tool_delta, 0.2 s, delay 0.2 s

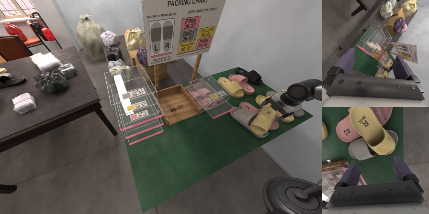R 582 480 349, 7 99 12, 33 9 -94, 84. L -339 5 105, -6 76 64, 45 -56 70, 94. Base. Head -36 52. Camera 660, 0 79 62, 100 0 0

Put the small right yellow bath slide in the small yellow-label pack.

R586494500513517451500 E500501
